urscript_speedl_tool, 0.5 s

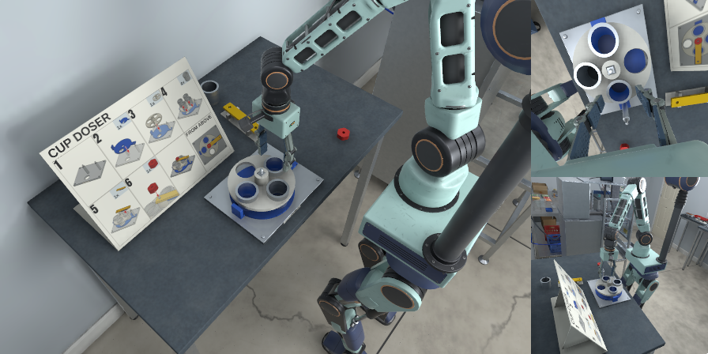R 21 847 691, 0 100 1, -75 -1 66, 71. Base. Camera 959, 0 81 59, 100 0 0

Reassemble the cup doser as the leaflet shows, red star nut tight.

speedl(in_tool([-0.050, 0.160, -0.058, -0.01, 0.09, 0.35]), a=5)
rq_move(101)
set_base([0.000, 0.000, 0.000])
